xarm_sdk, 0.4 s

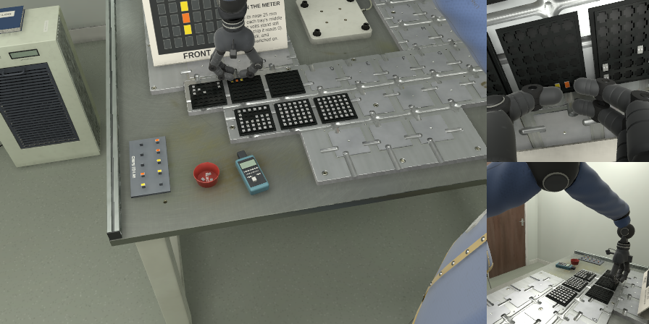R 905 -269 35, 0 0 -100, 86 51 0, 12, tips 0 -18 159, 15 17 160, -15 17 160. Base. Camera 195 644 1046, 39 -50 -77, -82 -58 -3
arm.set_servo_cartesian([904.6, -268.6, 35.1, -179.8, -0.1, 120.6])
arm.set_gripper_position(69)
arm.move_thumb(0.0, -18.2, 159.0)
arm.move_index(15.2, 16.5, 159.8)
arm.move_middle(-15.2, 16.8, 159.9)
base.move(0.0, 0.0, 0.0)

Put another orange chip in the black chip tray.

arm.set_servo_cartesian([904.4, -227.0, 59.3, -179.9, -0.2, 126.1])
arm.move_thumb(0.0, -18.1, 159.0)
arm.move_index(15.2, 16.6, 159.7)
arm.move_middle(-15.2, 16.9, 159.9)
